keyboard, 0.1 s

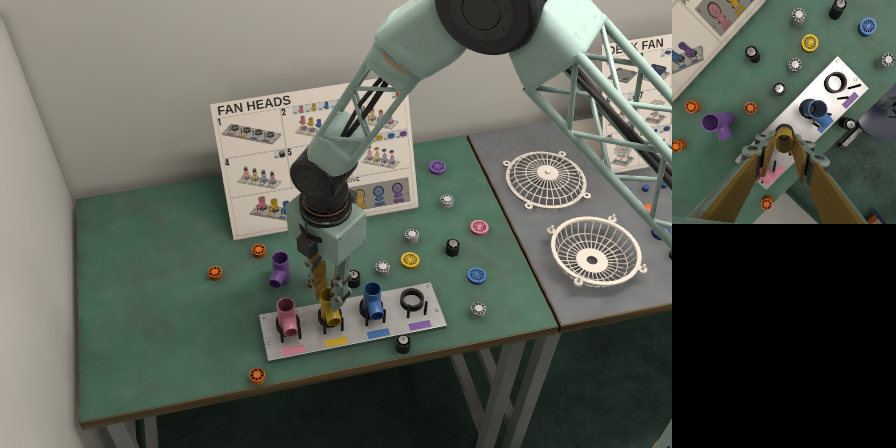R -29 1247 917, 0 100 0, 76 0 -65, 34. Base. Camera 2144, -1 75 66, 100 1 0

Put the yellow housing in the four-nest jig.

> f2 x6
